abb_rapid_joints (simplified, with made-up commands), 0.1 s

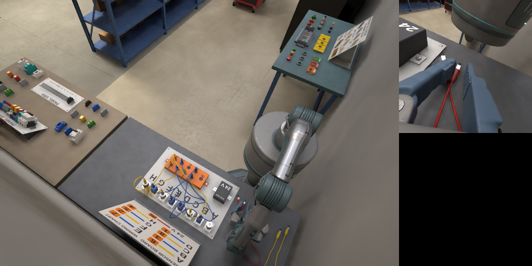R joints 46 79 83 -6 82 -5, 244 -258 28, -70 58 -42, 62 79 5, 21. Torso joints 400. Base. Camera 493 -655 1254, -52 18 -84, 25 97 5
MoveAbsJ [46.0,79.5,83.4,-5.9,81.8,-5.4], v10, fine, tool0;
g_MoveTo 21.1;
Set_torso [400.0];
Set_base [0.0,0.0,0.0];

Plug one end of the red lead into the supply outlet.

MoveAbsJ [45.5,79.4,83.5,-5.3,81.7,-5.2], v50, fine, tool0;
g_MoveTo 21.0;
Set_base [0.2,0.1,0.0];
